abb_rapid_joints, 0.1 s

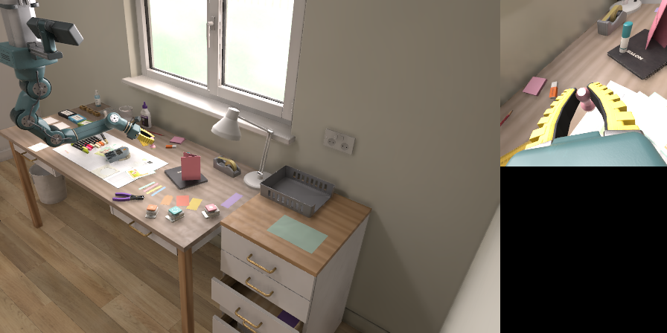R joints -82 -30 56 68 -38 -48 -133, 222 450 62, 56 63 -54, 75 -67 0, 17. Torso joints 349. Base. Camera 1763 -777 1048, -50 70 -51, 79 60 5
MoveAbsJ [-81.6,-29.5,55.9,67.6,-37.8,-48.5,-132.9], vmax, fine, tool0;
g_MoveTo 17.1;
Set_torso [349.4];
Set_base [0.0,0.0,0.0];

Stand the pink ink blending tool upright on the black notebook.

MoveAbsJ [-74.7,-25.4,54.9,64.2,-37.3,-47.7,-133.6], vmax, fine, tool0;
g_MoveTo 11.5;
